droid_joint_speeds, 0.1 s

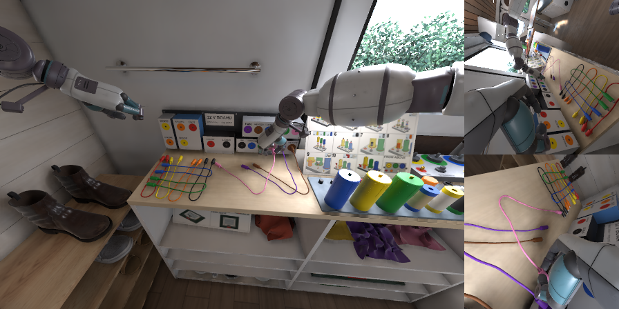R joints 147 40 -121 94 99 -49 -45, 844 -190 50, 35 -39 -85, 9 92 -38, 1, tips 24 43 134, 27 72 135, 9 56 78. L joints 129 74 -77 106 116 -57 -79, 756 336 254, 65 -6 -76, 8 100 0, 14, tips 24 -34 133, 26 -83 135, 9 -54 93. Torso joints 288. Base. Head 0 35. Camera 263 0 453, 81 0 -58, 0 -100 0

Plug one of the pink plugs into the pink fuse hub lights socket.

[-0.04, -0.07, 0.02, -0.16, 0.09, -0.02, -0.11, 1.00, 0.000, 0.000, 0.000, 0.000, 0.000, 0.000, 0.000, 0.000, 0.000, 0.00, 0.00, 0.00, 0.01, 0.00, 0.00, 0.01, 0.88, 0.000, 0.000, 0.000, 0.000, 0.000, 0.000, 0.000, 0.000, 0.000, 0.000, 0.000, 0.000, 0.00, 0.00, 0.00]
